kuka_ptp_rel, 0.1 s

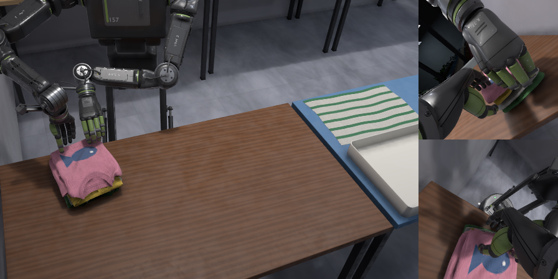R joints 73 42 -92 90 87 -89 -142, 455 -233 103, 35 7 -93, -92 -17 -36, 51, tips 15 14 124, 21 80 125, 4 80 125, -13 80 121, -27 82 110. L joints 41 -12 -87 84 -17 -105 89, 412 -140 102, 32 11 -94, -93 -15 -33, 52, tips 15 -13 124, 21 -80 125, 4 -81 125, -13 -80 122, -28 -83 109. Torso joints 468. Base. Camera 1560 90 1138, -73 12 -68, 11 99 6

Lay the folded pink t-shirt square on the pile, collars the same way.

R: PTP_REL {A1 0.31, A2 0.23, A3 0.20, A4 0.49, A5 0.22, A6 -0.41, A7 0.25}
R: GRIP(53.7)
R: SET_thumb({thumb_x 0.0, thumb_y -1.4, thumb_z 0.0})
R: SET_index({index_x 0.0, index_y 1.8, index_z 0.0})
R: SET_middle({middle_x 0.0, middle_y 1.4, middle_z 0.0})
R: SET_ring({ring_x 0.0, ring_y 1.8, ring_z 0.0})
R: SET_little({little_x 0.1, little_y 1.8, little_z 0.0})
L: PTP_REL {A1 0.16, A2 0.10, A3 0.02, A4 0.77, A5 -0.35, A6 -0.50, A7 -0.10}
L: GRIP(53.7)
L: SET_thumb({thumb_x -0.1, thumb_y 1.2, thumb_z 0.1})
L: SET_index({index_x 0.0, index_y -1.8, index_z 0.0})
L: SET_middle({middle_x 0.0, middle_y -1.0, middle_z 0.0})
L: SET_ring({ring_x 0.0, ring_y -1.8, ring_z 0.0})
L: SET_little({little_x 0.0, little_y -1.0, little_z 0.0})
